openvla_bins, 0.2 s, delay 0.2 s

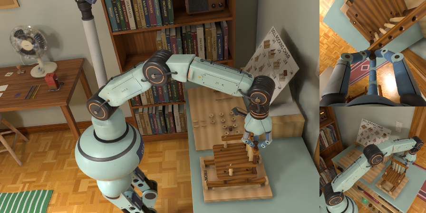R 354 133 1134, 15 72 67, 94 -32 14, 12, tips 0 -14 146, 12 7 145, -11 7 146. Base. Camera 1165, -15 -76 -63

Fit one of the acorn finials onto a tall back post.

128 130 129 128 128 128 0 128 128 128 128 128 128 128 128 128 128 128 128
